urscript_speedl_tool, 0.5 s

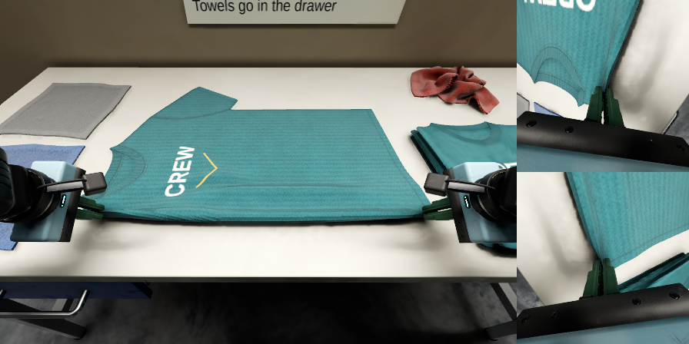R 319 381 244, 0 91 42, 0 -42 91, 4. L -300 379 245, 0 91 42, -1 42 -91, 5. Base. Head 0 48. Camera 1213, 0 74 67, 100 0 0

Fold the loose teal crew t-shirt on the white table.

speedl(in_tool([0.001, -0.047, -0.003, -0.05, 0.00, 0.00]), a=5) # right
rq_move(254) # right
speedl(in_tool([0.001, 0.048, -0.003, 0.07, 0.00, 0.00]), a=5) # left
rq_move(239) # left
set_base([0.000, 0.000, 0.000])
set_head([0.00, 0.00])
